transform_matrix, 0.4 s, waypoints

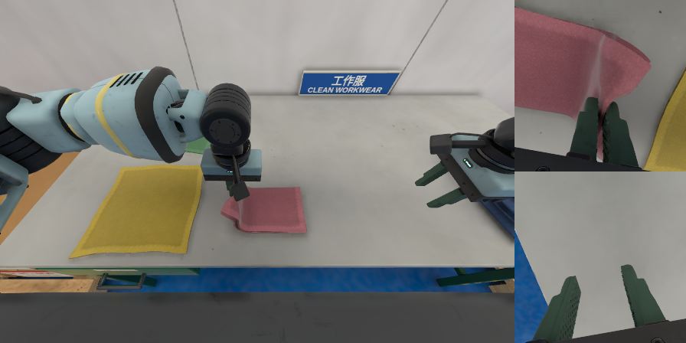R 400 -374 939, 8 0 -100, 100 -1 8, 42. L 425 51 905, 0 4 -100, -1 100 4, 7. Base. Head 0 52. Camera 202 0 1266, 61 0 -79, 0 -100 0
right matrix: 0.006 0.997 0.080 0.400 1.000 -0.006 -0.004 -0.374 -0.003 0.080 -0.997 0.939; gripper: 0.042
left matrix: -1.000 -0.009 0.002 0.425 -0.009 0.999 0.039 0.051 -0.003 0.039 -0.999 0.905; gripper: 0.007
base: 0.000 0.000 0.000
head: 0.000 0.908

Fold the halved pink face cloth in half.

right matrix: 0.006 0.996 0.088 0.399 1.000 -0.006 -0.005 -0.375 -0.004 0.088 -0.996 0.939
left matrix: -1.000 -0.010 0.001 0.425 -0.009 0.978 0.208 0.016 -0.003 0.208 -0.978 0.915; gripper: 0.005
